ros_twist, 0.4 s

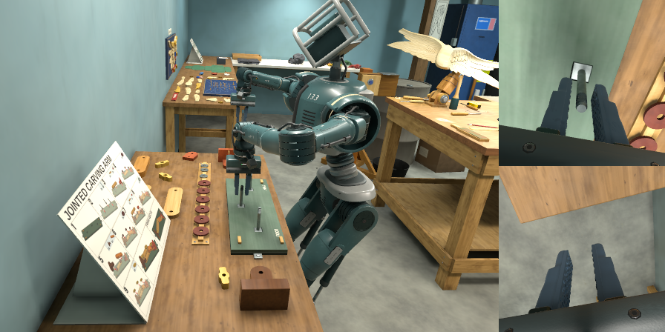R 274 -420 161, 2 0 -100, 99 -11 2, 22. L 362 140 74, 0 0 -100, 99 -11 0, 22. Base. Camera 583 1257 631, -20 -90 -38, -98 19 6

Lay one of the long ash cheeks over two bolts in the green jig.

right_twist: {linear: {x: 0.000, y: 0.000, z: 0.000}, angular: {x: 0.00, y: 0.00, z: 0.00}}
right_gripper: {position: 0.022}
left_twist: {linear: {x: 0.014, y: -0.001, z: 0.083}, angular: {x: 0.00, y: 0.00, z: 0.00}}
left_gripper: {position: 0.062}
cmd_vel: {linear: {x: 0.000, y: 0.000}, angular: {z: 0.000}}
